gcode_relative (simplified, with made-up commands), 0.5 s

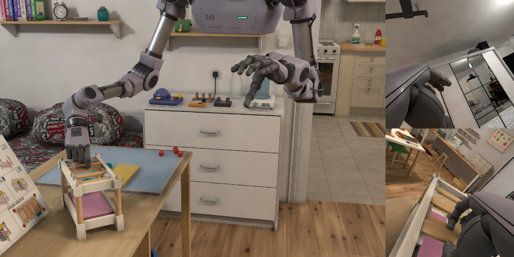R 490 -311 160, 9 11 -99, 71 69 15, 8, tips 15 30 108, 22 60 110, 5 45 64, -12 42 57, -27 39 53. L 476 232 478, 80 -27 -54, -56 -1 -83, 96, tips 15 12 123, 26 -105 124, 5 -106 125, -16 -106 122, -40 -102 103. Base. Camera 1448 641 679, -83 -47 -28, -49 87 0

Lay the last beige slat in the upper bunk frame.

T1 G91 G1 X0.0 Y0.0 Z0.0 A0.0 B0.0 C0.0 S10.4
T1 M100 (thumb) -0.5 -5.3 0.8
T1 M100 (index) 0.1 6.0 2.0
T1 M100 (little) -0.4 -0.5 -0.1
